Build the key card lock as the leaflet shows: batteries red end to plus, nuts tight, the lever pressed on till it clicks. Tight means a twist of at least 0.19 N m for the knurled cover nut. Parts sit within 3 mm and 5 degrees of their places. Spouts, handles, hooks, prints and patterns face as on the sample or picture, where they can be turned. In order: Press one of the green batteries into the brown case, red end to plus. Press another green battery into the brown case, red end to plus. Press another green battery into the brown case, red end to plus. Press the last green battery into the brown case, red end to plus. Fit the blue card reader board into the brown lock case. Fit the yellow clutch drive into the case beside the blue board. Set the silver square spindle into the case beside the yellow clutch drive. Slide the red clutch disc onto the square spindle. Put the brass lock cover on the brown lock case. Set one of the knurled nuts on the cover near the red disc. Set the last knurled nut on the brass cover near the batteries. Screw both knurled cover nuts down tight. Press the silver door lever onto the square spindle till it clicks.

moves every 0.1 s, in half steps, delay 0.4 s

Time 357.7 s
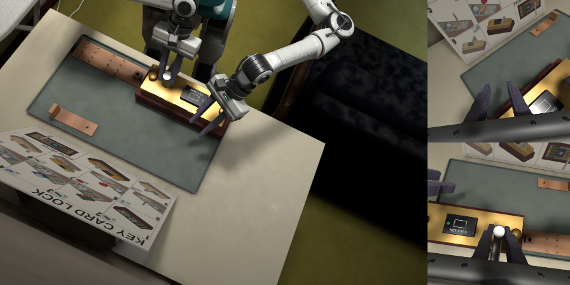C571 R499733369485593465409500540026e436673409 L524732331453583468444500583040e617685394

R498512502502500500500
R495522503504500501500
R495530505506500501500
R493538505508500502500
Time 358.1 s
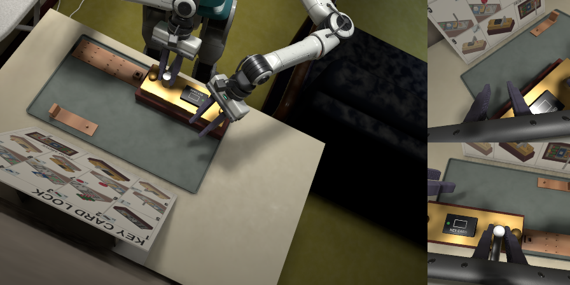C571 R499733369485593466409500540026e436673409 L524732331453583468444500583040e617685394

R493542507
R493546507
R491548506510500502500
R491544506
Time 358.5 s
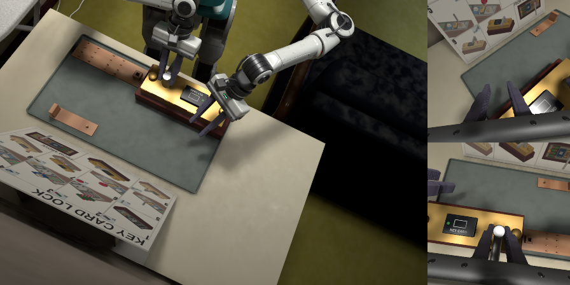C571 R499733369485593465409500540026e436673409 L524732331453582468444500583040e617684394

R495524505506500501500
R498504502502500500500
R500500502
L500498500
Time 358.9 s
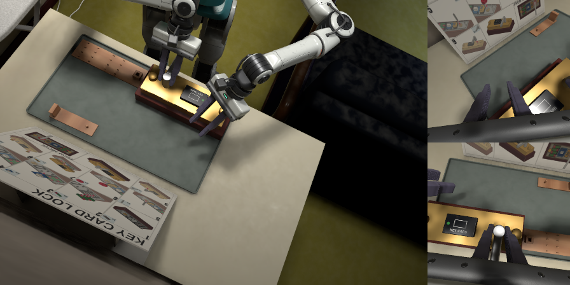C571 R499734369485593466409500540026e436674409 L524732331453582468444500583040e617685394

hold
hold
R498500502500500500510
hold
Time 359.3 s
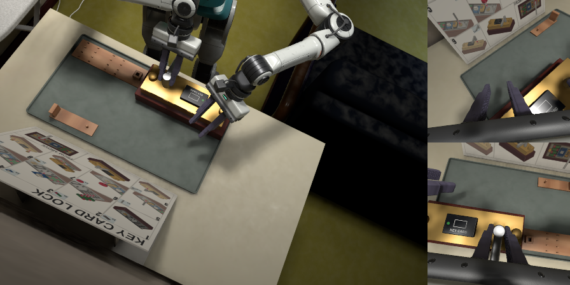C571 R499734369485593466409500540026e436673410 L524733331453583468444500583040e617685394

hold
hold
hold
hold
R500496498
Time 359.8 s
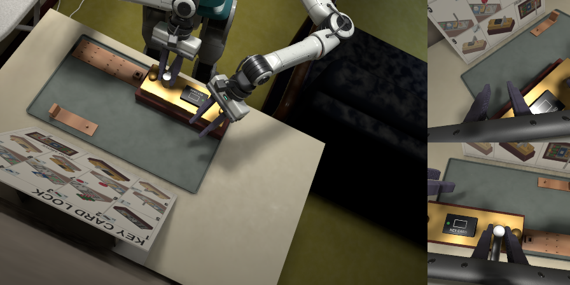C571 R499734370485593466409500540036e436673410 L524733331453583468444500583040e617685394

R500486498
R500470500502500500524
R497452504507500497500
R491438506513500494500
R473442513522500490500e473454513
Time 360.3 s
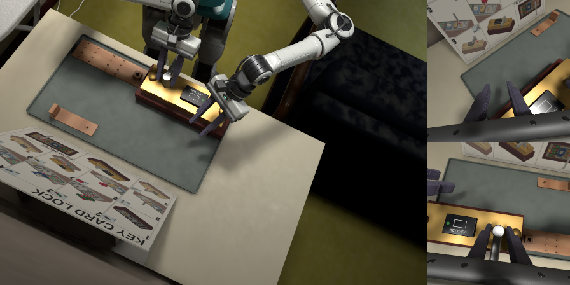C571 R499733369485593466409500540036e436673410 L524733331453583468444500583040e617685394

R460452517529500487500e460460519
R462468515522500490500
R474484509513500494500
R487492504507500497500
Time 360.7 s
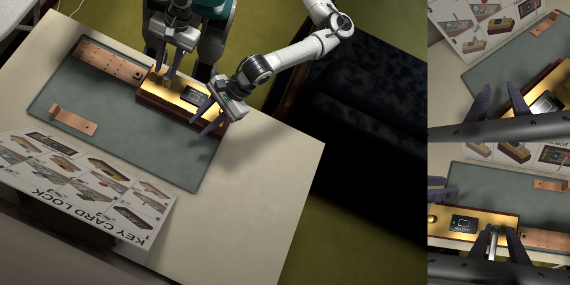C571 R497722371488596473408500540045e435669410 L524733331453583468444500583040e617685394

hold
hold
hold
hold
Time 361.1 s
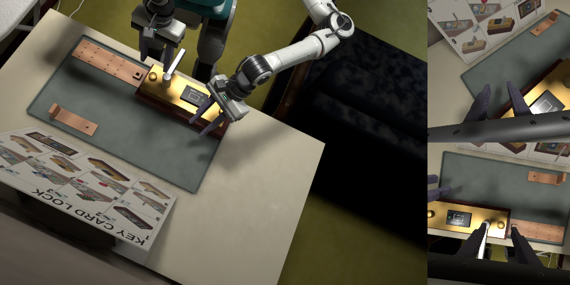C571 R490715373494599487408500540060e428663413 L524733331453583468444500583040e617684394

hold
hold
hold
hold
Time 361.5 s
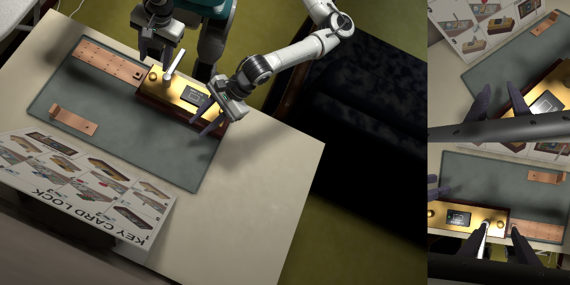C571 R490715373495599488408500540060e427663414 L524733331453583468444500583040e617684394

hold
hold
hold
hold
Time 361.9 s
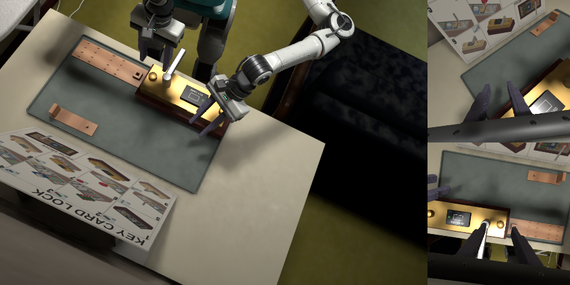C571 R490715373495599488408500540060e427663414 L524733331453583468444500583040e617684394

done
